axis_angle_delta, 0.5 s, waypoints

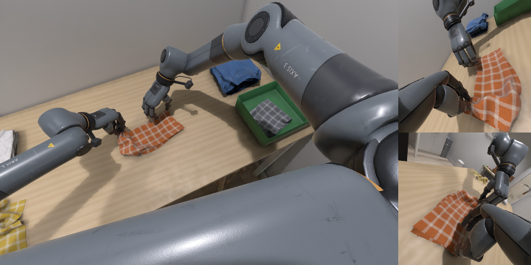R 551 23 43, 2 -2 -100, -40 92 -2, 40, tips 17 18 123, 26 75 124, 6 75 125, -15 75 121. L 502 191 55, -1 0 -100, -77 64 1, 0, tips 17 -40 124, 24 -55 124, 6 -53 126, -13 -48 121. Base. Camera 112 -17 662, 44 -12 -89, -26 -96 0

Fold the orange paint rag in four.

right position: 0.0 0.1 -0.6; rotation: -0.93 -0.33 0.16 0.4; gripper: 4.0; thumb: 0.0 0.0 0.0; index: 0.0 -0.1 0.1; middle: 0.0 0.0 0.0; ring: 0.0 -0.1 0.0
left position: 0.1 -0.2 -0.2; rotation: -0.11 0.23 -0.97 0.2; thumb: 0.3 -2.7 -1.3; index: -0.1 1.4 -0.6; middle: 0.0 1.1 -0.5; ring: 0.0 -0.1 0.0
base: 0.0 0.0 0.0
